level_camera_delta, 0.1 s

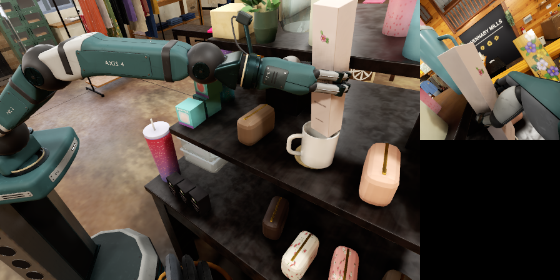R 200 212 449, 86 26 43, 43 4 -90, 44, tips 15 17 124, 21 75 125, 4 76 125. Camera 474, -8 60 80, 99 13 0

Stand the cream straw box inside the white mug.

R497503518502498498485t501516497i500489498m500493498
